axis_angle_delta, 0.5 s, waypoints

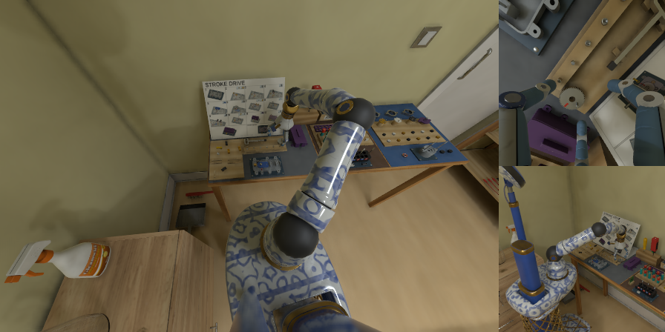R 577 -182 44, 3 10 -99, 100 1 4, 88, tips 0 -52 147, 45 26 146, -45 26 146. Base. Head -14 57. Camera 8 133 728, 52 -13 -84, -25 -97 0

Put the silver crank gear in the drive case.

position: -0.5 -1.4 -0.9; rotation: -0.26 0.04 0.97 22.2; gripper: 7.1; thumb: 0.0 1.0 -0.3; index: -1.0 -0.5 -0.3; middle: 0.9 -0.5 -0.3
base: 0.0 0.0 0.0
head: -0.1 0.0
